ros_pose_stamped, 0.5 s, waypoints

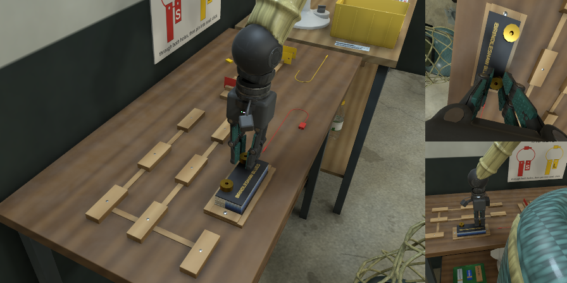R 555 153 63, 0 0 -100, 100 -2 0, 21. Camera 340 752 580, 35 -71 -61, -89 -46 3
pose: {position: {x: 0.5550, y: 0.1526, z: 0.0626}, orientation: {x: 0.715, y: 0.699, z: 0.001, w: 0.001}}
gripper: {position: 0.0212}

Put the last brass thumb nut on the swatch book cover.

pose: {position: {x: 0.5555, y: 0.1517, z: 0.0623}, orientation: {x: 0.730, y: 0.683, z: 0.000, w: 0.002}}
gripper: {position: 0.0093}
